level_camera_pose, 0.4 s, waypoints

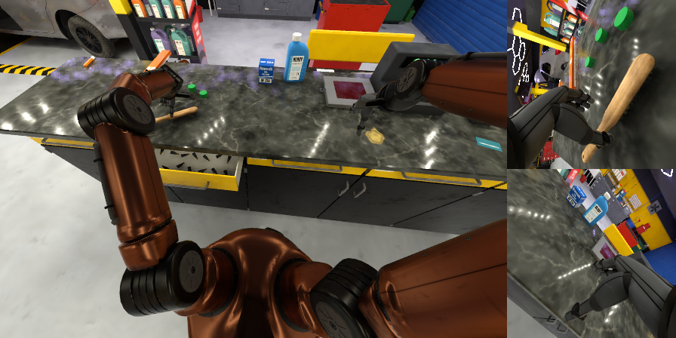R 320 366 410, 0 100 0, 12 0 99, 81, tips 13 -10 103, 18 89 104, 3 90 105, -11 90 102. L -376 497 632, -30 94 -12, 44 3 -90, 62, tips 12 -2 105, 17 -76 106, 3 -77 105, -11 -77 102. Camera 563, 0 84 54, 100 0 0
R580591352500600500512500599081t500500500i500500500m500500500r500500500 L406624408470594488544503410062t500500500i500500500m500500500r500500500

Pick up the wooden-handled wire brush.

L396623402508599512547507412061t500499500
